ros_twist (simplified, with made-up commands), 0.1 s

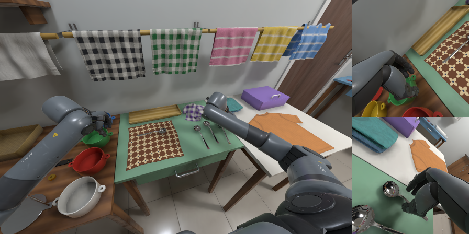R 533 -451 823, 0 2 -100, -11 -99 -2, 30, tips 17 23 124, 26 70 124, 6 70 125, -13 40 66. L 601 173 915, 1 0 -100, -98 18 -1, 34, tips 16 -22 123, 26 -72 125, 6 -72 125, -13 -40 67. Base. Head -17 40. Camera 131 -25 1321, 73 -23 -64, -30 -95 0

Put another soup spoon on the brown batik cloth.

right_twist: {linear: {x: 0.000, y: -0.010, z: -0.047}, angular: {x: 0.00, y: 0.00, z: -0.09}}
right_gripper: {position: 0.030}
right_thumb: {thumb_x: 0.000, thumb_y: 0.000, thumb_z: 0.000}
right_index: {index_x: 0.000, index_y: 0.000, index_z: 0.000}
right_middle: {middle_x: 0.000, middle_y: 0.000, middle_z: 0.000}
right_ring: {ring_x: 0.000, ring_y: 0.000, ring_z: 0.000}
left_twist: {linear: {x: 0.000, y: 0.000, z: 0.000}, angular: {x: 0.00, y: 0.00, z: 0.00}}
left_gripper: {position: 0.034}
left_thumb: {thumb_x: 0.000, thumb_y: 0.000, thumb_z: 0.000}
left_index: {index_x: 0.000, index_y: 0.000, index_z: 0.000}
left_middle: {middle_x: 0.000, middle_y: 0.000, middle_z: 0.000}
left_ring: {ring_x: 0.000, ring_y: 0.000, ring_z: 0.000}
cmd_vel: {linear: {x: 0.000, y: 0.000}, angular: {z: 0.00}}
head: {pan: 0.00, tilt: 0.00}
